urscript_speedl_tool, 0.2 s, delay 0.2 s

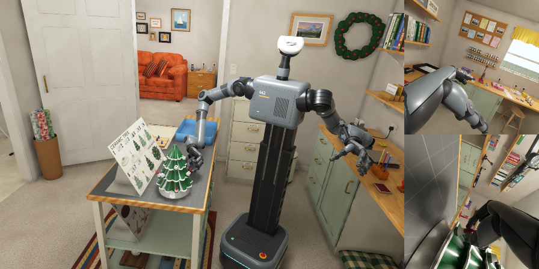R -21 748 1198, -42 28 -86, 89 -4 -45, 1, tips 17 34 123, 24 57 125, 6 45 65, -13 42 58. L 607 498 899, -75 46 -48, -43 22 88, 96, tips 17 13 122, 29 -106 123, 6 -107 125, -18 -107 121. Base. Camera 836, 2 41 91, 100 -5 0

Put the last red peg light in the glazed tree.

speedl(in_tool([0.001, 0.002, -0.004, 0.00, 0.00, 0.00]), a=5) # right
rq_move(242) # right
set_thumb([-0.002, -0.010, 0.000]) # right
set_index([0.000, 0.011, 0.001]) # right
set_middle([0.000, 0.000, 0.000]) # right
set_ring([0.000, 0.000, 0.000]) # right
speedl(in_tool([0.000, 0.000, 0.000, 0.00, 0.00, 0.00]), a=5) # left
rq_move(0) # left
set_thumb([0.000, 0.000, 0.000]) # left
set_index([0.000, 0.000, 0.000]) # left
set_middle([0.000, 0.000, 0.000]) # left
set_ring([0.000, 0.000, 0.000]) # left
set_base([0.000, 0.000, 0.00])
